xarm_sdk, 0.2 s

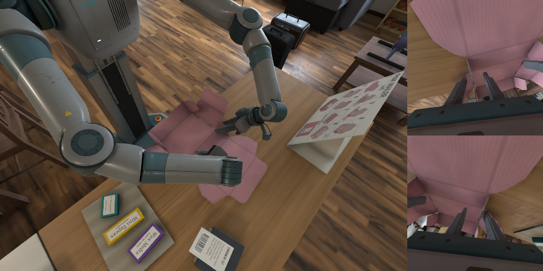R 570 -108 53, -62 14 -77, -2 -99 -16, 50. L 571 88 53, -62 -13 -77, 0 -99 17, 50. Base. Camera 785 -344 740, -31 43 -85, 79 61 2
right.set_servo_cartesian([570.3, -108.4, 53.1, -168.0, 38.0, 6.5])
right.set_gripper_position(333)
left.set_servo_cartesian([571.4, 88.4, 53.0, 167.8, 37.8, -7.6])
left.set_gripper_position(333)
base.move(0.0, 0.0, 0.0)

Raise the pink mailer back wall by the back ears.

right.set_servo_cartesian([582.9, -122.1, 44.8, -177.5, 43.7, 1.2])
left.set_servo_cartesian([584.5, 101.7, 44.3, 177.8, 43.7, -2.0])
base.move(0.2, 0.0, 0.0)
